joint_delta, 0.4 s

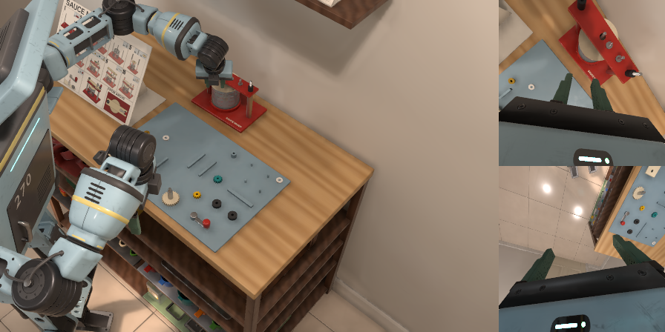R joints 110 25 -69 94 -76 115 -106, 418 -112 398, 0 1 -100, 0 100 1, 110. L joints 108 66 -103 87 75 -95 -61, 460 536 197, -4 37 -93, 99 12 1, 36. Torso joints 513. Base. Camera 710 -813 1450, -6 63 -77, 99 15 5

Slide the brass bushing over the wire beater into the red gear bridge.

L446588508681525489749500 B500500500
